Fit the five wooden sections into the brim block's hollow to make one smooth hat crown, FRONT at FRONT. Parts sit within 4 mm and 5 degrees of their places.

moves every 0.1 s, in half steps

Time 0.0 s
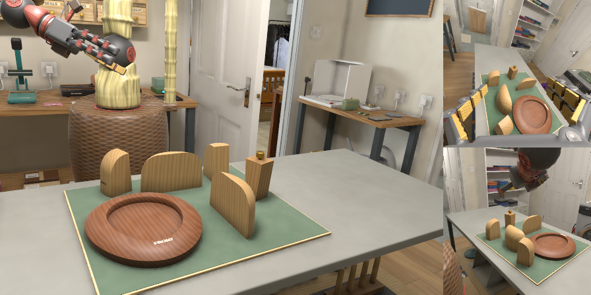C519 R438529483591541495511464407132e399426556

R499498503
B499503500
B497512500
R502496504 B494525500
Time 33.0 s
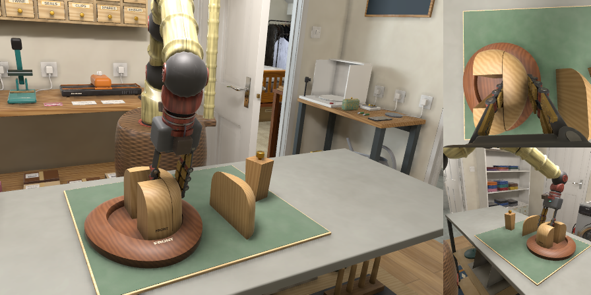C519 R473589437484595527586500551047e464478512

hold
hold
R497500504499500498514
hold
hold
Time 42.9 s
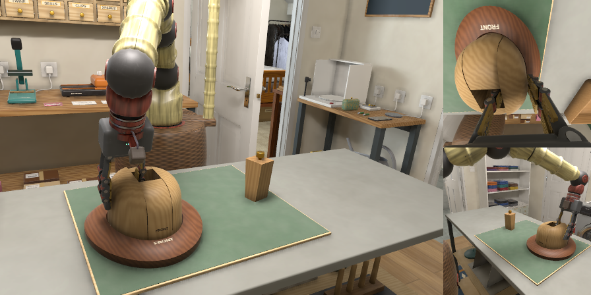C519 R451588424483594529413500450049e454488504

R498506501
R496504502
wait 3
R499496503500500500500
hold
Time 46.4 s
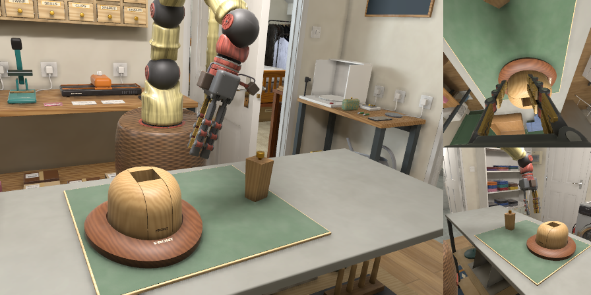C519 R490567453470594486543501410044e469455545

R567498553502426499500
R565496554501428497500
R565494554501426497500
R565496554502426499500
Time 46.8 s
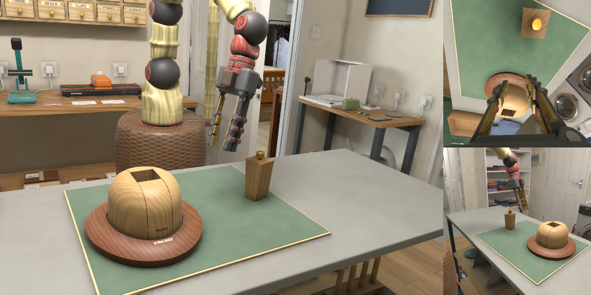C519 R504567463481595474583501444043e469450557

R567496553502426499500
R567496553502428499500
R567496553502428499500
R565498554502428499500
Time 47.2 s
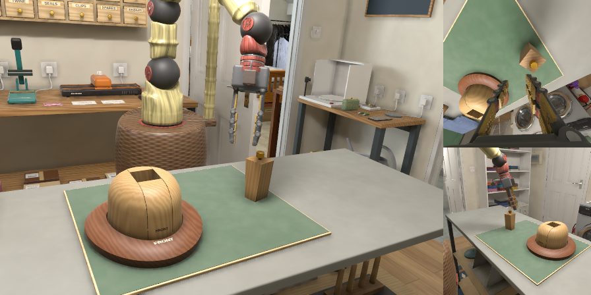C519 R519567474496595469600502492043e468447566

R560502549501432497500
R545510537501448497500
R528516523501468497500
R513514511502484499500
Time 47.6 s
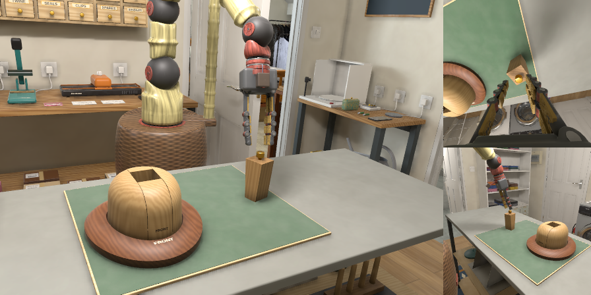C519 R528570480506595470597501525043e468446569

R506508506502492499500
hold
hold
hold
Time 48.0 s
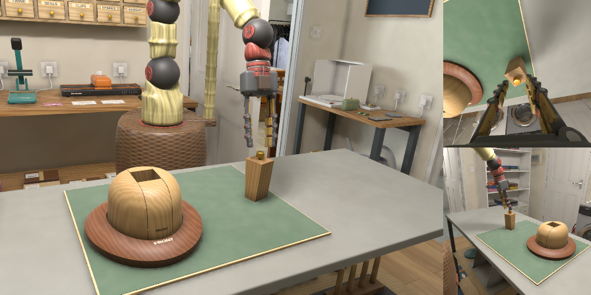C519 R528571481507595471596501527043e468446569

hold
R497498499
R498508496500502500500
R500520491498502501488
R500526491
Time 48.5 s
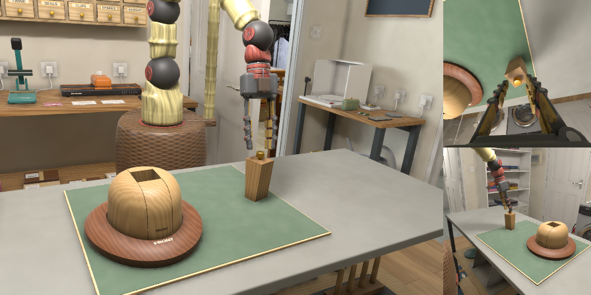C519 R528573479507595470597501526043e469447567

R501522493
R499510498
hold
hold
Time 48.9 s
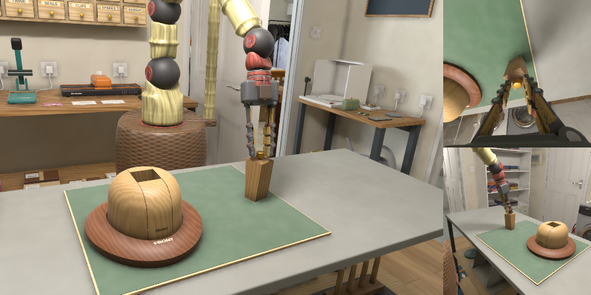C519 R529577478506595470597502526031e471448565

R498496501499500498480
R498496501
hold
hold
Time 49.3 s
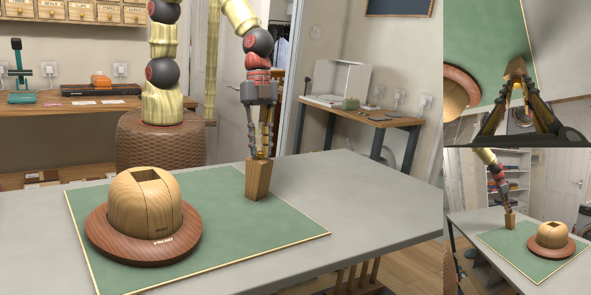C519 R529577478507595470597501526021e470448565

hold
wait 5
R496494502
hold
hold
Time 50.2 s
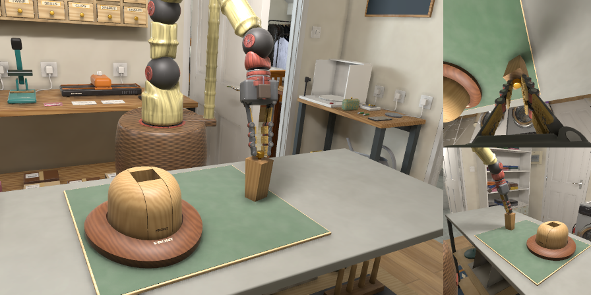C519 R528577478507595470597501526020e470448565

hold
R496462500
R493428499
R485394492500502500500
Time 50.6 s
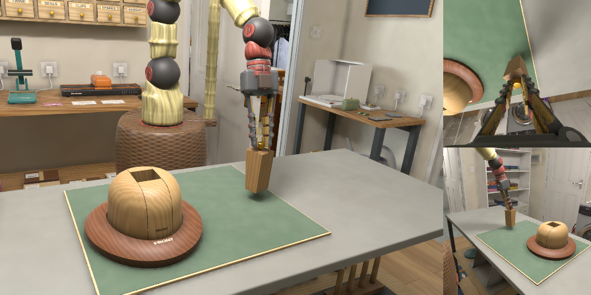C519 R528568478507595470597501526020e468446568

R472386486501504502500
R459384470498506501500
R442396459496508502500
R426414447497510504500
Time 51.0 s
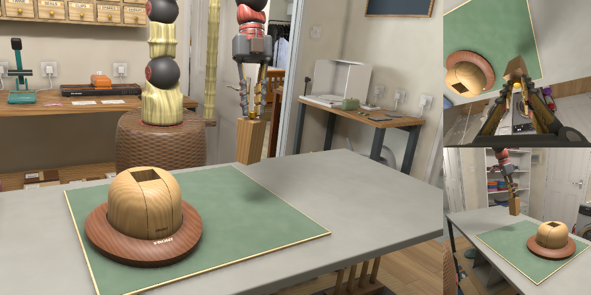C519 R519546471505595469598502522020e461442574

R412430438497510504500
R404454431496512505500
R398470428496512505500
R397484426496514505500
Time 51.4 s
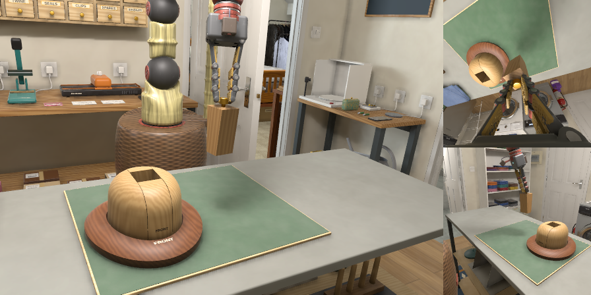C519 R500538457500595467599504514020e457441572

R396490424494514506500
R395498427495514507500
R395498427495512507500
R398500428496512505500
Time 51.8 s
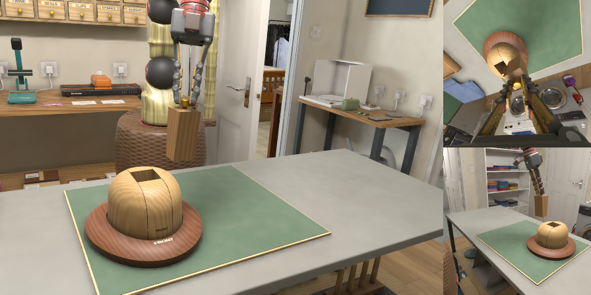C519 R479538442494594465600508505020e455442565

R404502431496512505500
R425512449497510504500
R452518469497506504500
R476516488
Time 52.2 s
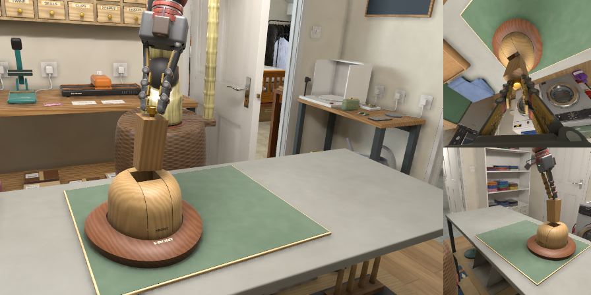C519 R466541433490593465599510499020e453445557

R489506497
hold
hold
hold
hold
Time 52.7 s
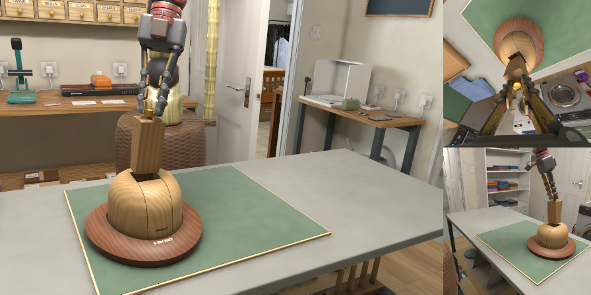C519 R465542433490593465599510499020e453445556

hold
R497498504
hold
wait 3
R498500501500502500500
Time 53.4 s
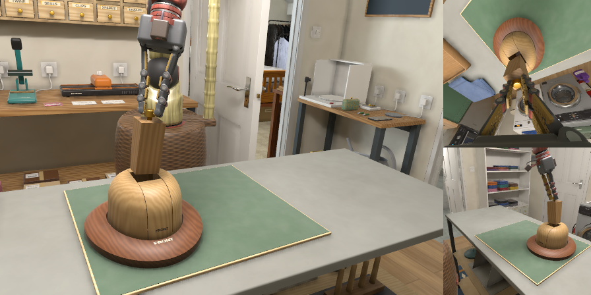C519 R465542433490593465599510499020e453445556

R498502501
R499504503
R497504504
R497504504
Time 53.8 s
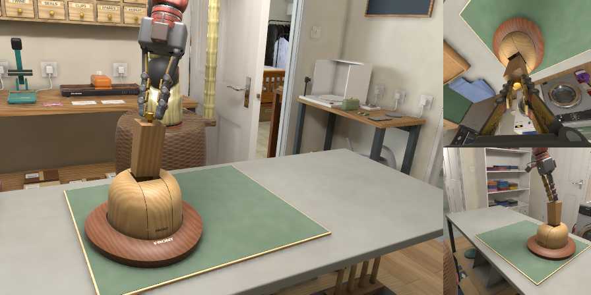C519 R465543433489593465599511498020e453446556

R497504504
R500504504500502500500
R501502506
R499500503499500498500
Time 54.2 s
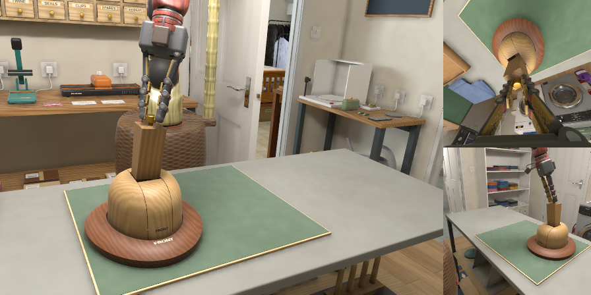C519 R466545433489593465599511497020e454446555

R494498501501500497500
R490500498503500494500
R489500497503500494500
R491500496503500494500
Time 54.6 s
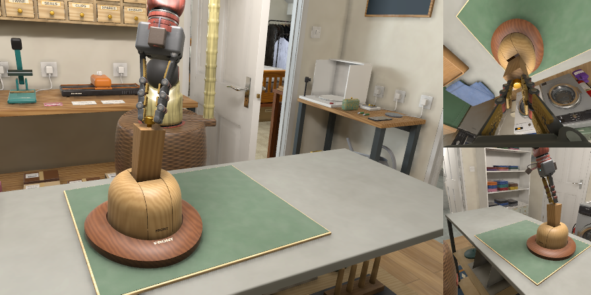C519 R465546433492594466600507498020e453446554

R492498498502500495500
R491500500502500495500
R491502500503500496500
R490502498503500496500
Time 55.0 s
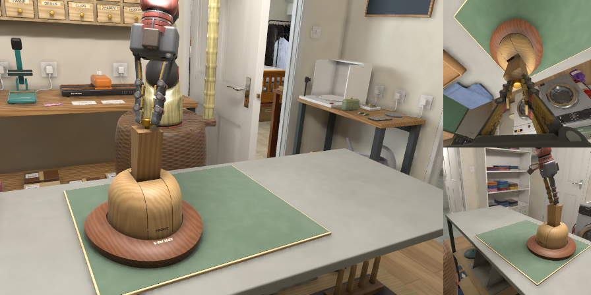C519 R464547432496595468600504498020e452447553

R491500496502500495500
R493500499
hold
hold
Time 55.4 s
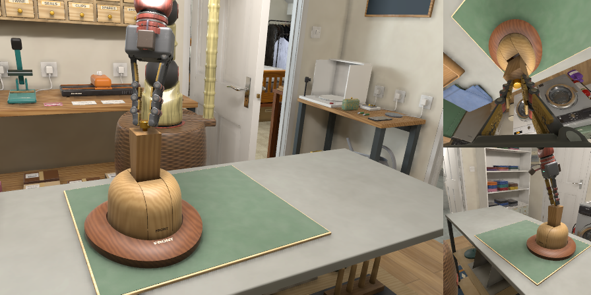C519 R463548431498595469600501498020e451447552

hold
hold
R496514502502500499500
R496532502
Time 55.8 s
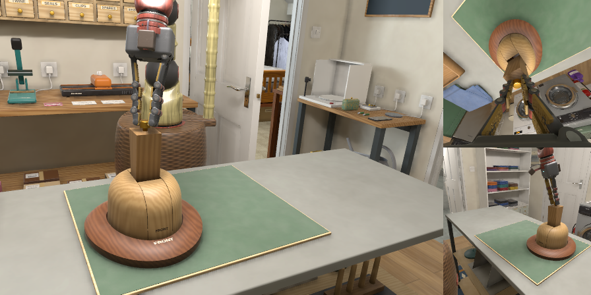C519 R463548431498595469600501498020e451447551

R496546502503498501500
R498548501
R499550503
R498552505
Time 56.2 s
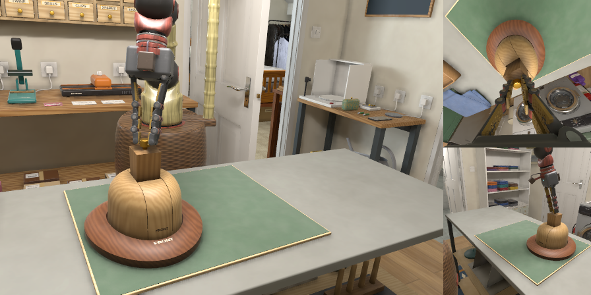C519 R463559431498596471600502499020e452450547

R497548504
R497548504
R496542502
R496532502
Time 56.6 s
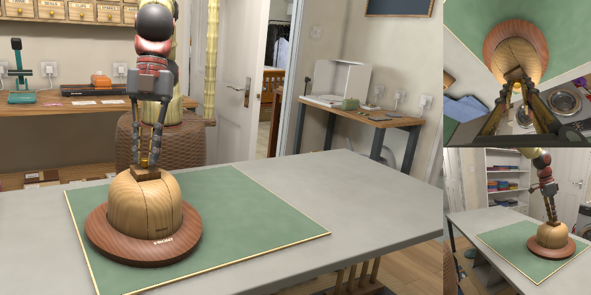C519 R463570432498596471600502499020e452452544

R496518502
R497508504
hold
hold
